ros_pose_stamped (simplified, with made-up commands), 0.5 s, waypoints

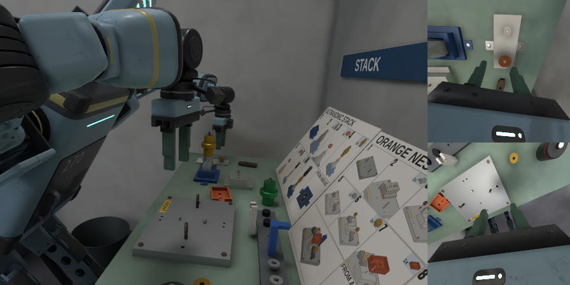R 414 -214 217, 1 -1 -100, -31 -95 0, 50. L 497 399 87, -1 0 -100, 27 96 -1, 52. Base. Camera 500 -738 393, -3 97 -25, 100 4 5
right_pose: {position: {x: 0.4144, y: -0.2144, z: 0.2174}, orientation: {x: 0.988, y: -0.157, z: 0.004, w: 0.002}}
right_gripper: {position: 0.0498}
left_pose: {position: {x: 0.4972, y: 0.3995, z: 0.0870}, orientation: {x: -0.137, y: -0.991, z: 0.002, w: 0.005}}
left_gripper: {position: 0.0518}
base: {forward: 0.0000, left: 0.0000, turn_left: 0.000}

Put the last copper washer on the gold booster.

right_pose: {position: {x: 0.4147, y: -0.2147, z: 0.2173}, orientation: {x: 0.988, y: -0.157, z: 0.004, w: 0.002}}
left_pose: {position: {x: 0.5059, y: 0.4159, z: 0.0329}, orientation: {x: -0.137, y: -0.990, z: 0.007, w: 0.003}}
